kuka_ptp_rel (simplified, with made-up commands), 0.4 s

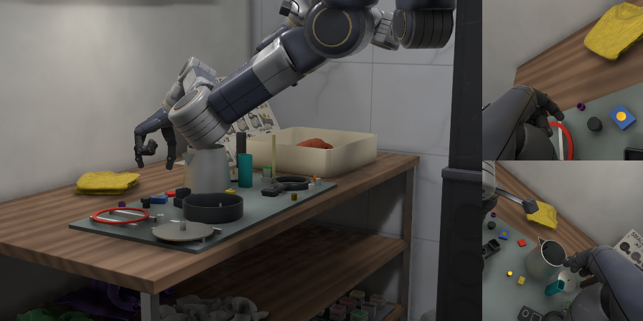R joints 49 88 -69 123 64 -96 67, 434 -155 310, 0 0 -100, 100 0 0, 96, tips 15 -12 123, 21 106 124, 4 106 125, -13 107 122, -28 104 102. L joints 12 58 -67 70 18 -83 66, 619 68 124, 0 1 -100, -95 -30 0, 36, tips 15 -12 124, 15 -82 125, 6 -44 74, -10 -40 66, -22 -39 60. Torso joints 673. Base. Camera -445 1311 456, 54 -82 -20, -83 -55 -1

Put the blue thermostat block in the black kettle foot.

R: PTP_REL {A1 0.01, A2 -0.06, A3 -0.10, A4 0.10, A5 -0.11, A6 0.02, A7 0.08}
L: PTP_REL {A1 -18.16, A2 3.12, A3 2.52, A4 -27.67, A5 -1.32, A6 10.38, A7 8.77}
L: GRIP(36.1)
